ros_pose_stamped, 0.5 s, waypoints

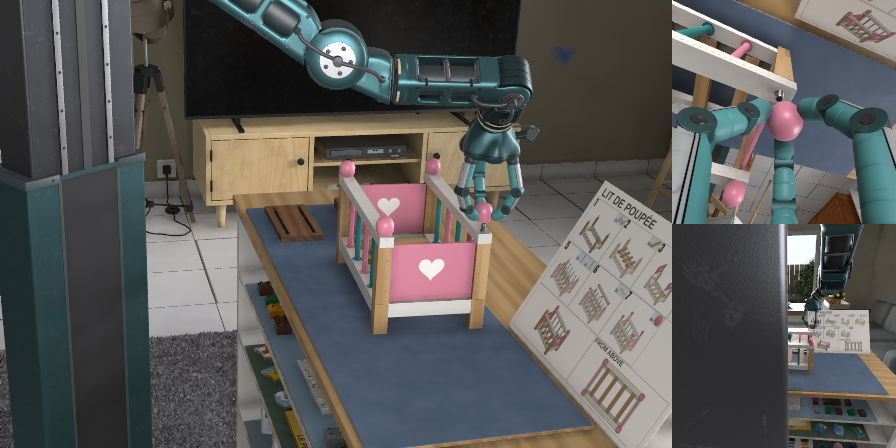R 420 423 227, 0 0 -100, 71 -70 0, 25, tips 0 -20 151, 19 11 151, -18 10 151. Base. Camera 1214 -927 795, -59 72 -36, 76 65 4
pose: {position: {x: 0.4203, y: 0.4228, z: 0.2272}, orientation: {x: 0.923, y: 0.386, z: -0.001, w: 0.001}}
gripper: {position: 0.0247}
thumb: {thumb_x: 0.0000, thumb_y: -0.0202, thumb_z: 0.1514}
index: {index_x: 0.0186, index_y: 0.0107, index_z: 0.1513}
middle: {middle_x: -0.0176, middle_y: 0.0101, middle_z: 0.1514}
base: {forward: 0.0000, left: 0.0000, turn_left: 0.000}

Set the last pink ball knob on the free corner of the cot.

pose: {position: {x: 0.4169, y: 0.4330, z: 0.2232}, orientation: {x: 0.911, y: 0.411, z: -0.001, w: -0.003}}
gripper: {position: 0.0107}
thumb: {thumb_x: 0.0000, thumb_y: -0.0120, thumb_z: 0.1479}
index: {index_x: 0.0071, index_y: 0.0036, index_z: 0.1459}
middle: {middle_x: -0.0058, middle_y: 0.0034, middle_z: 0.1458}
